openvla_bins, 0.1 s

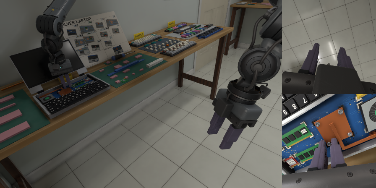R -371 -45 883, 8 83 55, -89 31 -34, 13. L 208 114 466, -17 86 48, -26 -51 82, 43. Base. Camera 446, -8 -83 -55

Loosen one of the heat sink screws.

128 128 128 131 162 150 36 128 128 128 128 128 128 117 128 128 128
